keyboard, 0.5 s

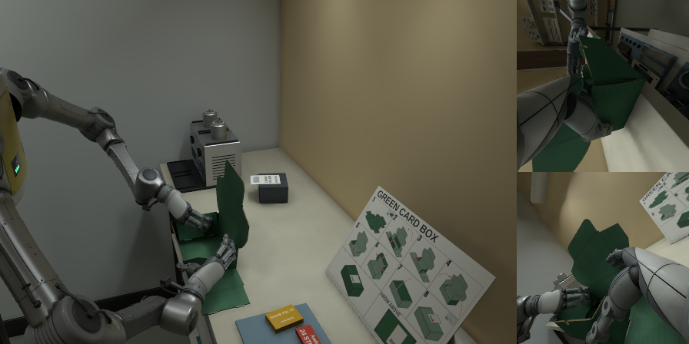R -166 745 1026, -30 8 95, 89 -32 32, 104, tips 7 -26 126, 25 129 124, 6 129 126, -11 130 121. L -187 781 1228, 75 60 28, -35 1 93, 29, tips 15 -28 134, 24 -75 135, 6 -72 134, -12 -68 131. Base. Camera 1651, 0 43 90, 100 1 0

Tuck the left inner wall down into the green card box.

R> d1 f7 k1 j3 index 0 -10 7 middle 0 -9 6 ring 0 -12 8 L> x15 thumb 0 1 0
